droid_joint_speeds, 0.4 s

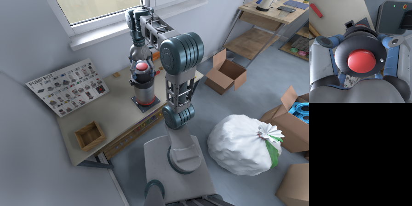R joints -5 -18 6 92 -1 82 -114, 549 152 333, 0 0 -100, -74 67 0, 124, tips 0 -71 158, 72 0 158, 0 72 158, -71 0 158. Torso joints 589. Base. Camera 10 153 787, 53 -8 -84, -14 -99 0

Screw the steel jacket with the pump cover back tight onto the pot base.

[0.00, 0.00, 0.00, 0.02, 0.00, -0.02, 0.00, 0.32, 0.000, 0.000, 0.000, 0.000, 0.000, 0.000, 0.000, 0.000, 0.000, 0.000, 0.000, 0.000, 0.000, 0.000, 0.000, 0.000]
